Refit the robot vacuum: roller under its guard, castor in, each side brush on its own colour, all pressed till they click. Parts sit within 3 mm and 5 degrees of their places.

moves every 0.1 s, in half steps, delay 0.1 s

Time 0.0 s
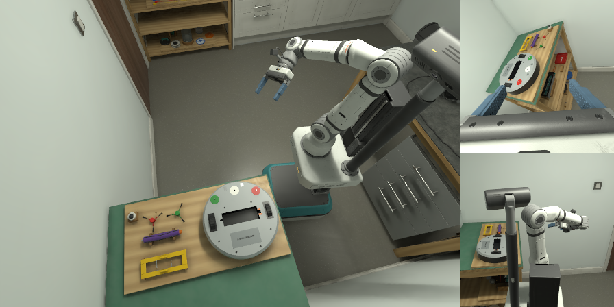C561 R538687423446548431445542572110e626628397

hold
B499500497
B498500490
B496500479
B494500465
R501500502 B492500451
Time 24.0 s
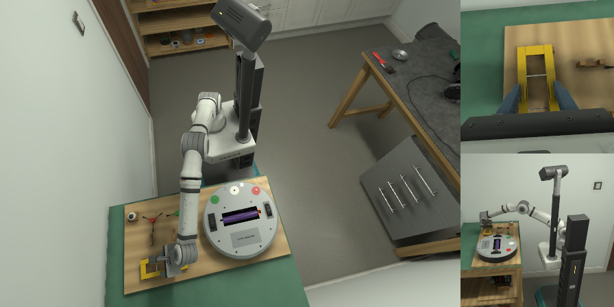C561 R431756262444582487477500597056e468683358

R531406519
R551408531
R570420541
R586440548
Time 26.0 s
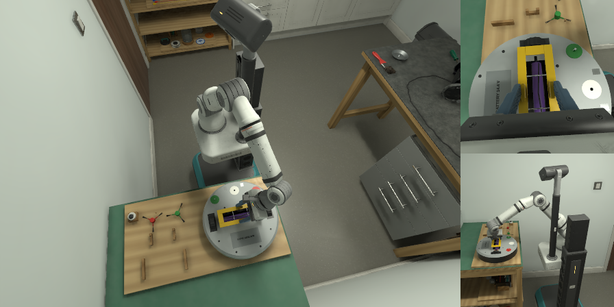C561 R511738309443582487478500597056e504651391

hold
R498500501
hold
hold
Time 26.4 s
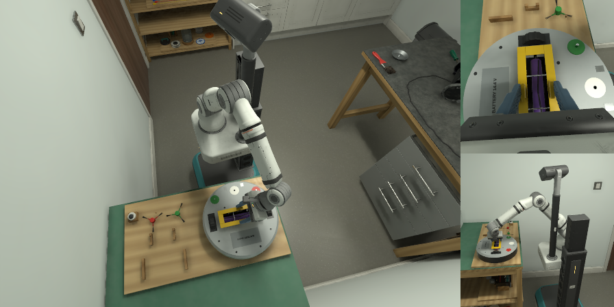C561 R511741309444582487478500597056e504652390

R500510500
R500522500
R500526500
R500522500
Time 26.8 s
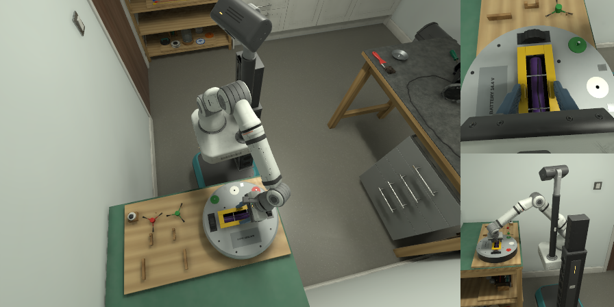C561 R511743309444582487478500597056e505652389

hold
hold
R500504500
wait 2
R497514500502500499500
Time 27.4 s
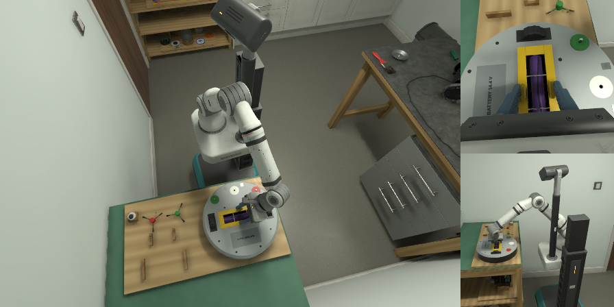C561 R511745309444582487478500597056e505653388

R496524498500500497500
R494530499502500496500
R494534499
R494536499
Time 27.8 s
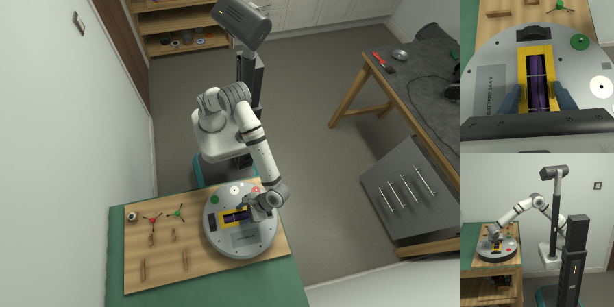C561 R511745309444582487478500597056e505653388

R494532499
R497518500502500499500
R498504501501500502500
R500498500
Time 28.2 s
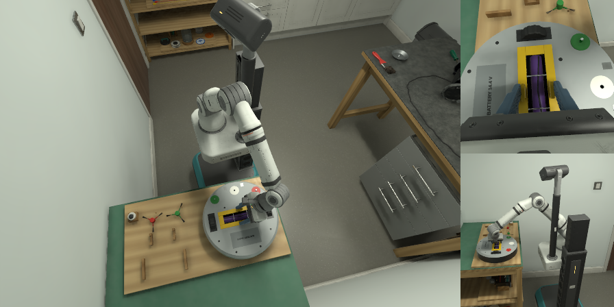C561 R511745309444582487478500597056e505653388

R500496500
hold
R500494500
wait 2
R500494500501500502514
hold
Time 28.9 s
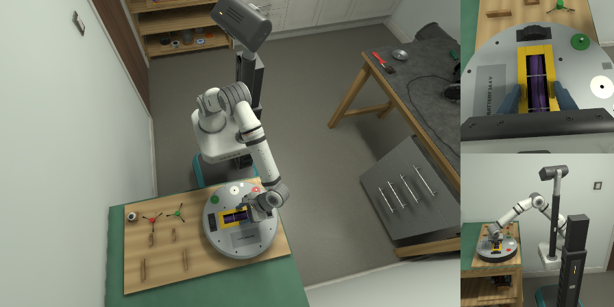C561 R511745309444582487478500597056e505653388

hold
hold
R500492500
R498472501
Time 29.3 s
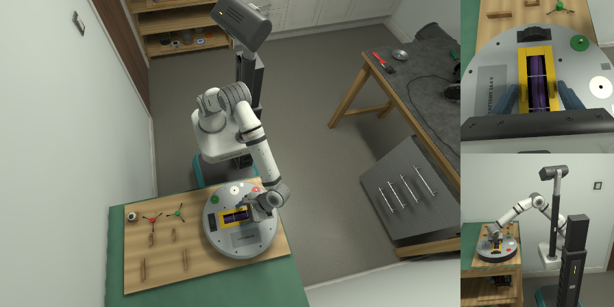C561 R511745309444582487478500597070e505653388

R488456502
R468454503
R440464503500498500500
R413478504500496500500
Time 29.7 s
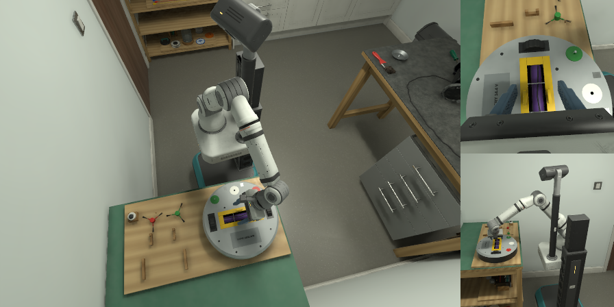C561 R506737309444582487477500597070e502650391

R396490505500494497494
R387498504502494499500
R386504506500494500500
R387508504500494500500
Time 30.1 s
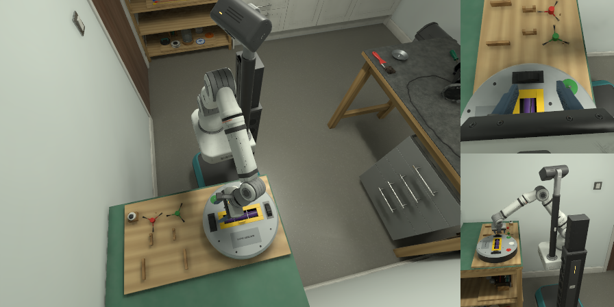C561 R485735310445582485474499596064e492644396

R387510507499494498500
R386510506500494497500
R387510504502494499500
R387508504500494500500
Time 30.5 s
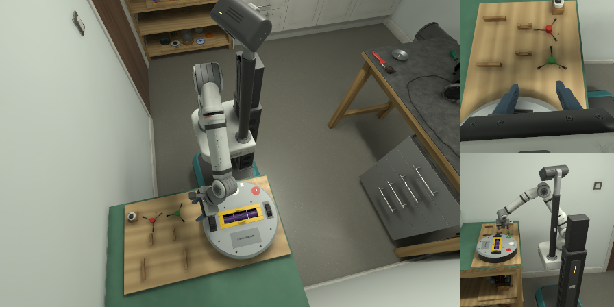C561 R462737311447583483469500595064e482640399

R387510504500494500500
R387510507500494500500
R387510504500494500500
R389510506500494500500
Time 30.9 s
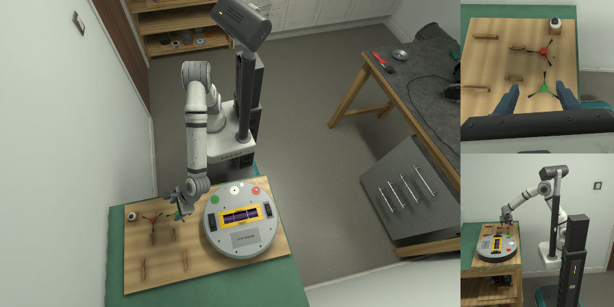C561 R439739312448583481465500594064e473639400

R389510506499494498500
R387510504
R387510504500496500500
R392510503502494499500
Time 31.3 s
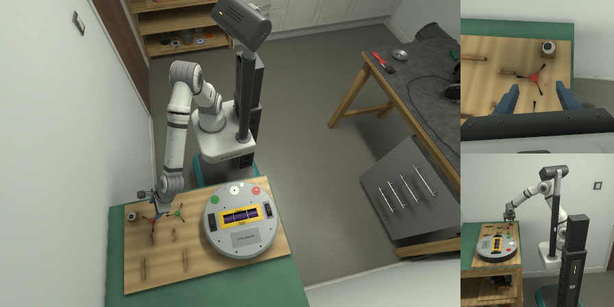C561 R416741313449583479462500593064e464640400

R406508505502494499500
R424506505500496500500
R451504504
R477502501
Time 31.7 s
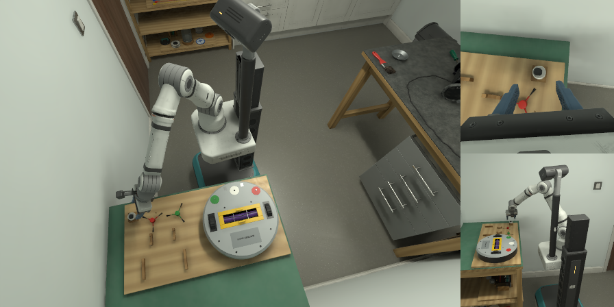C561 R398743314450584478459500591064e455642399

hold
hold
hold
hold
R492514496500500500488
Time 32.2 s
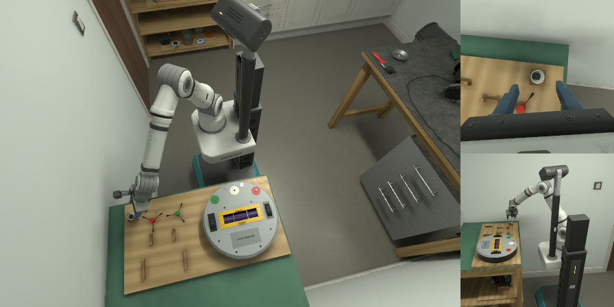C561 R396743314450584478459500591064e454642399

R481530492
R474542487
R476540489
R478534492
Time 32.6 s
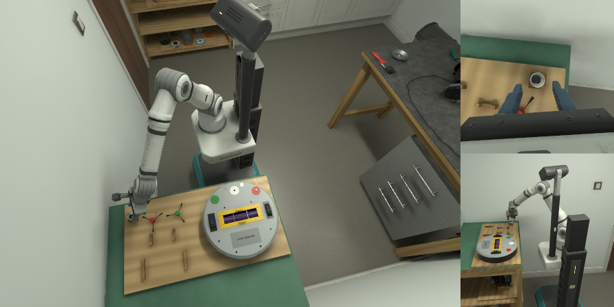C561 R393748312450584478459500591052e451645395

R481530492
R484526493
R486522493
R491516495
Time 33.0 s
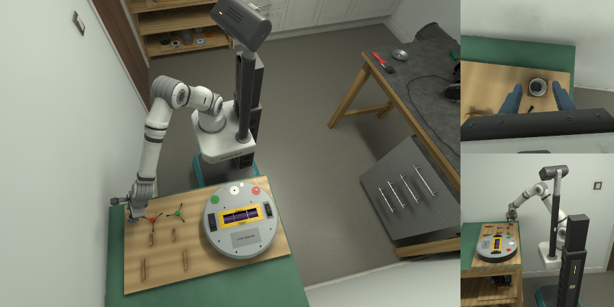C561 R389755310450584478459500591052e448649391

R495510497
hold
hold
R500500500500500500460
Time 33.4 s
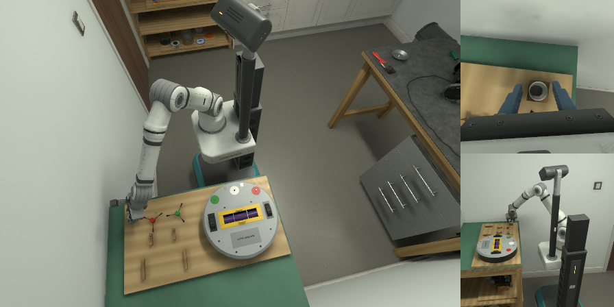C561 R388757310450584478459500591052e447650390

R500500500500500500460
R500500500500500500460
hold
R500498500500500500460
R500498500500500500466
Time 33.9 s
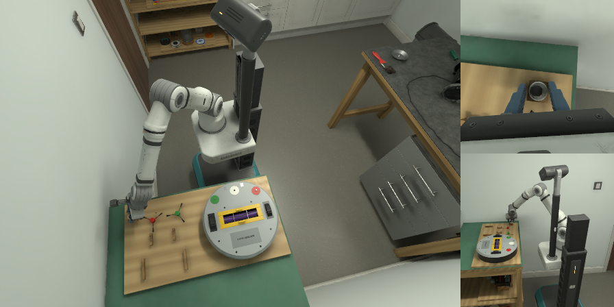C561 R388757310450584478459500591034e447650389

hold
R500500500
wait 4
R500476500
R504454502500498500500
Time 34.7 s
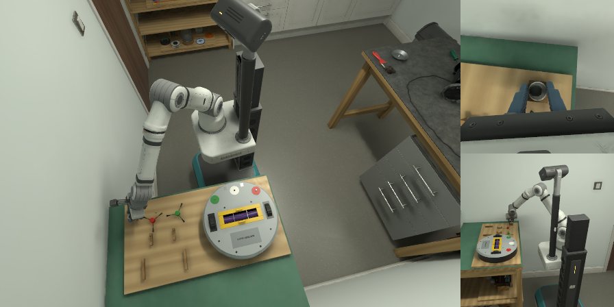C561 R388757310450584478459500591032e447650390

R521438504500494500500
R543440509500488500500
R572448516500480500500
R596458522500474500500
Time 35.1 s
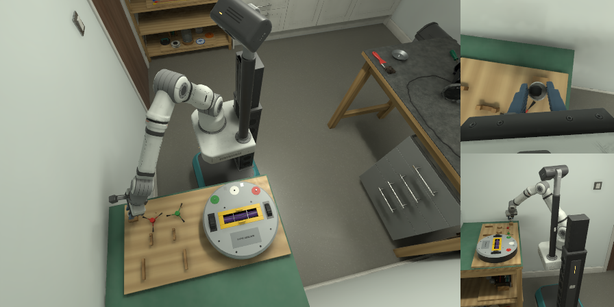C561 R393745311451584475454500589032e451645395

R611470525499470498500
R616480524500468500500
R616488524502468499500
R617490526502468499500
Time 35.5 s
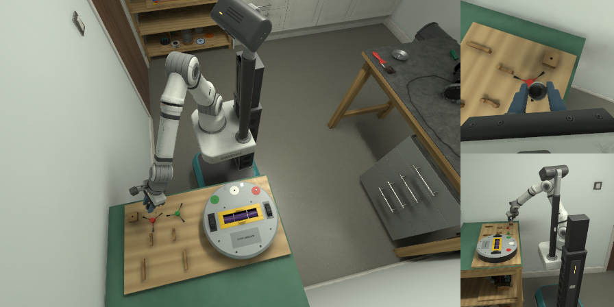C561 R416740316457583465436500577032e461637407

R617494526500468497500
R618496527499468498500
R618500525500468500500
R620500526502468499500
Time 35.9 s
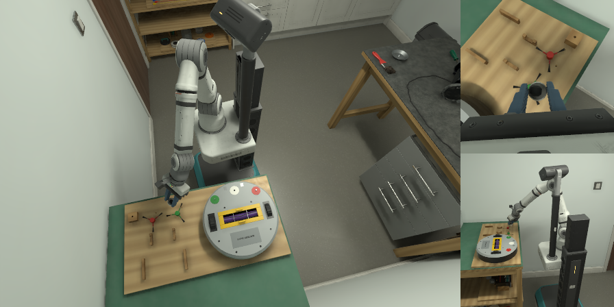C561 R440738321466583456421500561032e468632418

R620500526502468499500
R618500527502468499500
R618502527500468500500
R620502526502468499500
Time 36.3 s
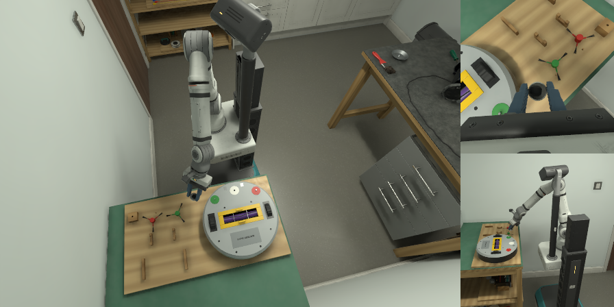C561 R464738327476584451409499542032e474629426

R620500526500466497500
R618500525500466497500
R617502526500468500500
R611502525500470500500
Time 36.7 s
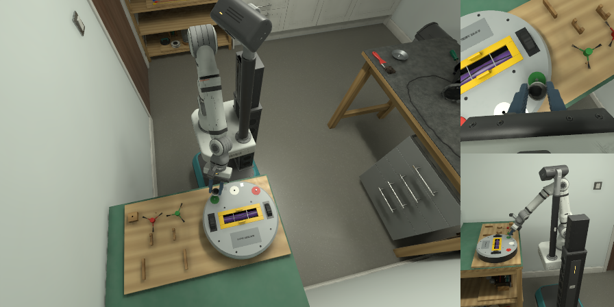C561 R488738332489584446402500520032e477628431

R595502521502474499500
R570500516502480499500
R539500507
hold
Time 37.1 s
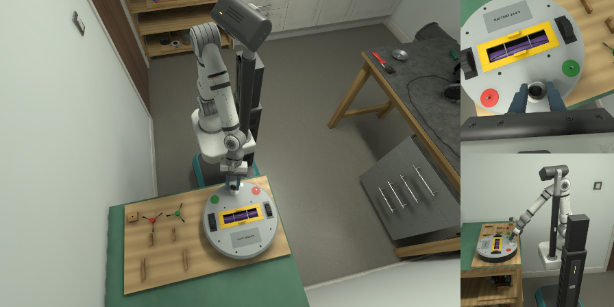C561 R505738336497584446400499504032e480628433

hold
hold
R500500500
R500502500
R500512500
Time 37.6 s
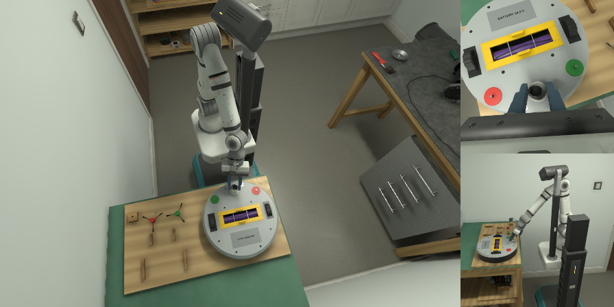C561 R506738336497584446400499504032e480628433

R500522500499498498500
R502526499
R500524500
R500522500
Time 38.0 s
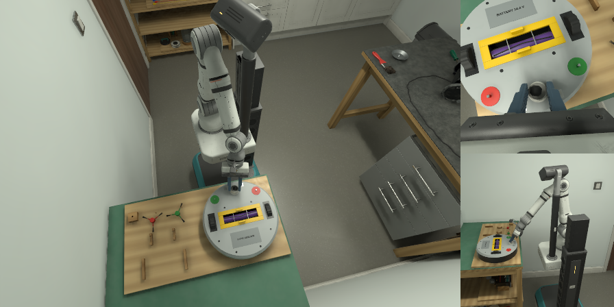C561 R506742336498584445400500503032e481629430

R500520500
R500512500
hold
hold
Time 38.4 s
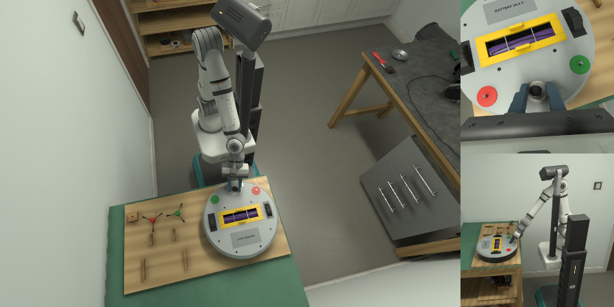C561 R506744336498583444400500503032e482629428

R499518498503500500500
R500526497506500501500
R500530497
R501534494
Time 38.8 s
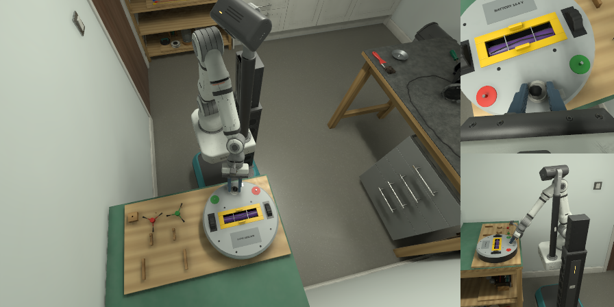C561 R506745336498583445400500503032e482629428

R501534494506500501500
R501528494
R500512497503500500500
R500498500
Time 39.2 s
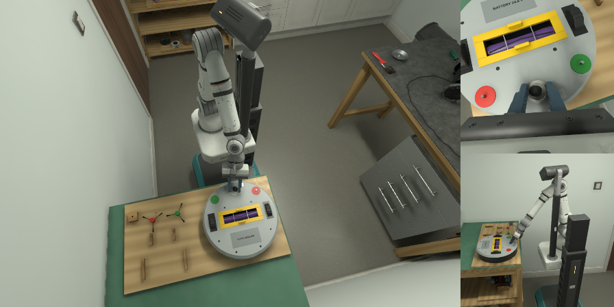C561 R506746336498584445400500503032e482629427

R501492502500500500500
R501490502
R501488502
hold
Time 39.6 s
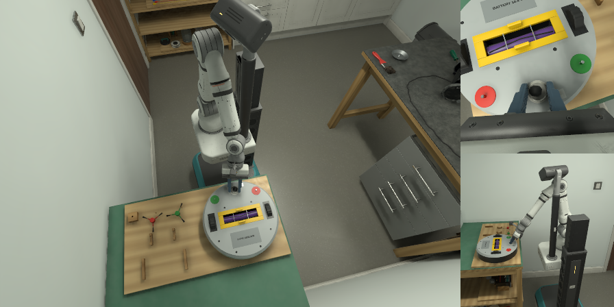C561 R506746336498584446400500503032e482630428

hold
hold
R501490502498500501518
hold
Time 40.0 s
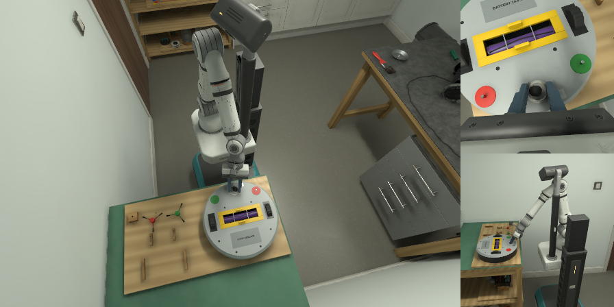C561 R506745336498584446400500503032e482629428

hold
hold
hold
hold
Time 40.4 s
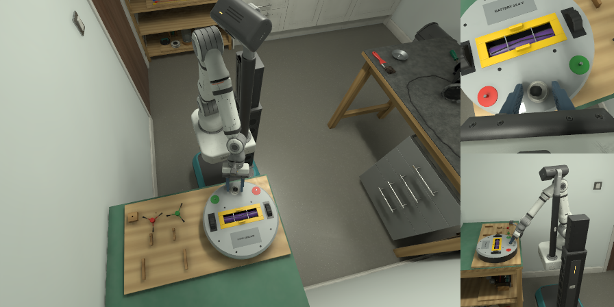C561 R506744336498584445400500503050e482629429

R498498501
R498482501
R497464500
R492454499502502499500
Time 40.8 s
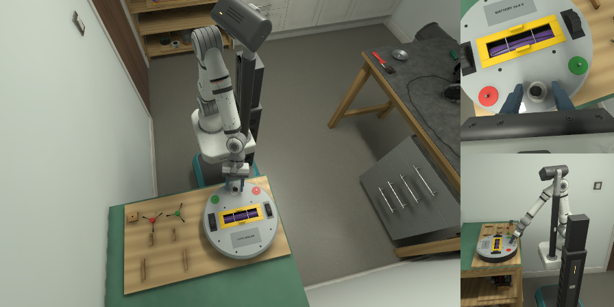C561 R506742336498584445400499503050e481629430

R478456495502506499500
R450470486500512500500
R423486478500518500506
R400504476500524500500
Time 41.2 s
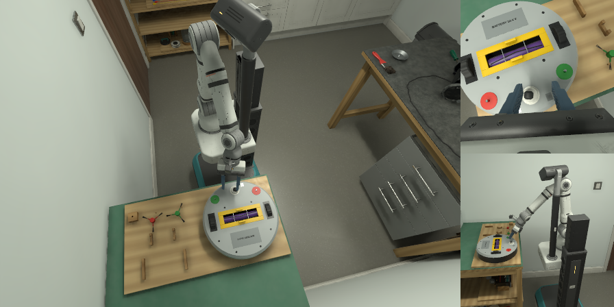C561 R499734334495584446400500509050e478628435

R390516473500528500500
R388524473500528500500
R386528472501528502500
R386528472501528502500
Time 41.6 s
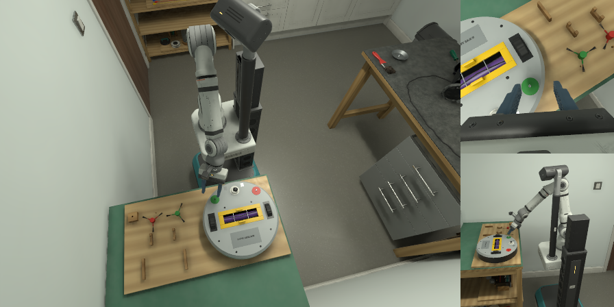C561 R477737329486584448404500527056e476628431

R389528472500528500500
R390528473500526500500
R396528477500524500500
R413522478501522502500
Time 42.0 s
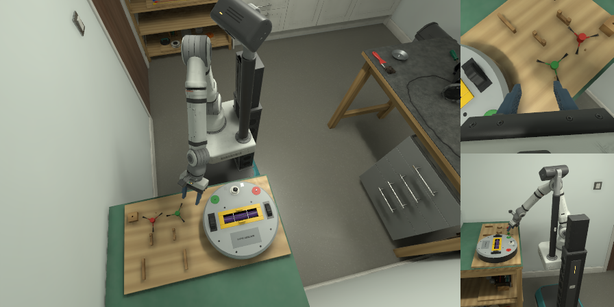C561 R455743324477585452410500544056e473631421

R436516485500516503500
R466508489498508501500
hold
R499498498500502500500
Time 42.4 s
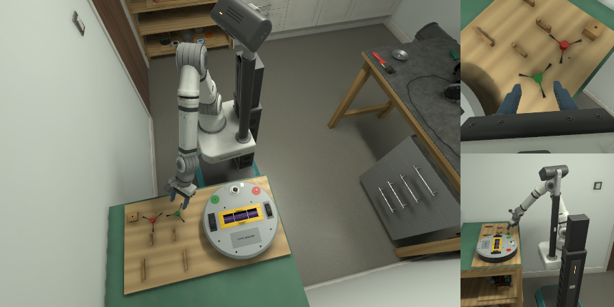C561 R443746321472584454415500552056e469633414

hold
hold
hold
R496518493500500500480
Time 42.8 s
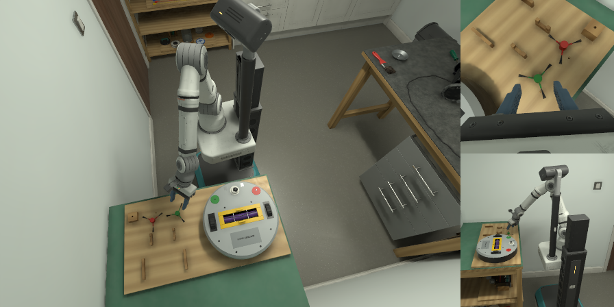C561 R443746321472584455415500553056e469633414

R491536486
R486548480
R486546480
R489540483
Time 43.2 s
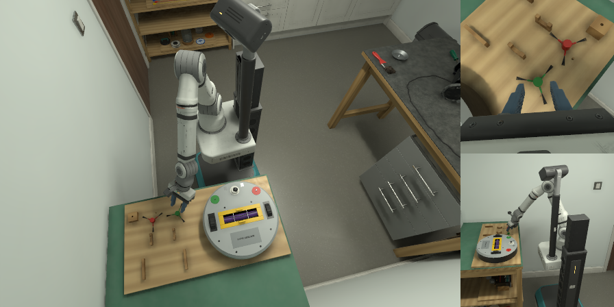C561 R441753318472585455415500553040e468635408

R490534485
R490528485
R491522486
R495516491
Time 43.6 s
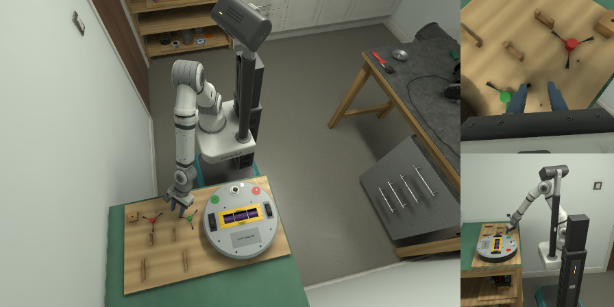C561 R439760315472585455415500553036e466639401

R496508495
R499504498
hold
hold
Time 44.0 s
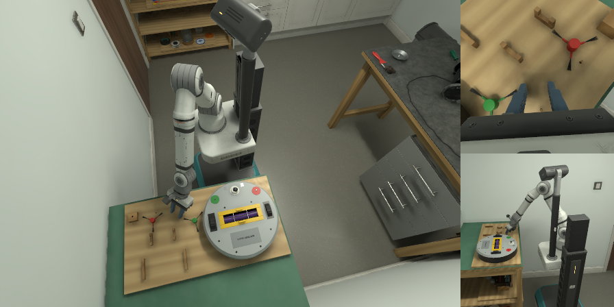C561 R439762314472585455415500553036e465641398

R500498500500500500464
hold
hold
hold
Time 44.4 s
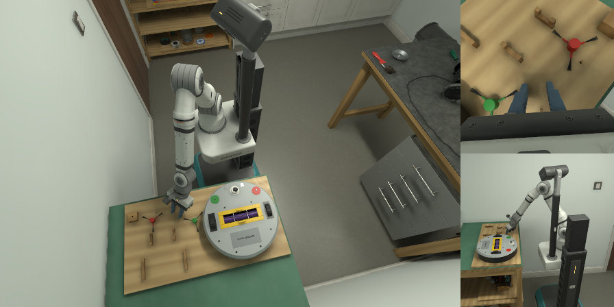C561 R439762314472585455415500553027e465641398

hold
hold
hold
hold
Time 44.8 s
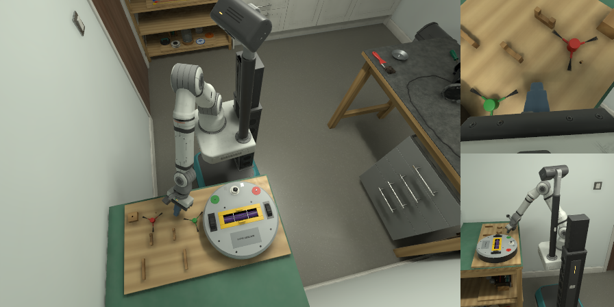C561 R439762314472585455415500553000e465641398

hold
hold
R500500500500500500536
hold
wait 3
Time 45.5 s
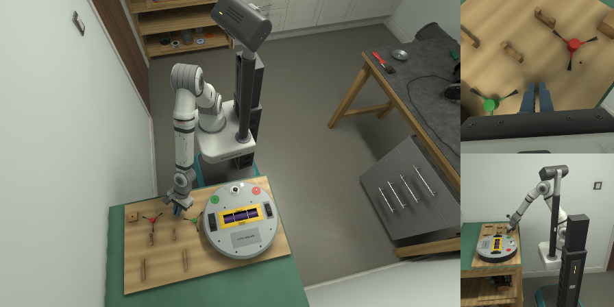C561 R439762314472585455415500553011e465641398

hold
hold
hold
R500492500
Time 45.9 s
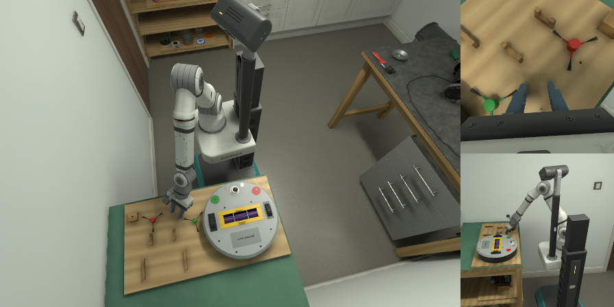C561 R439762314472585455415500553036e465641398

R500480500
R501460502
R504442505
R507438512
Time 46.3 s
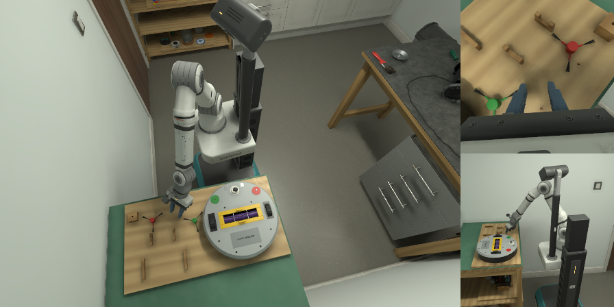C561 R439758314472585455415500553036e465639401

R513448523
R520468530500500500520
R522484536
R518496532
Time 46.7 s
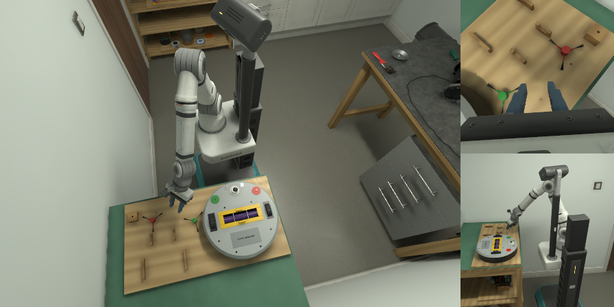C561 R441748317472584454415500553036e468634411

R510500518
hold
hold
hold
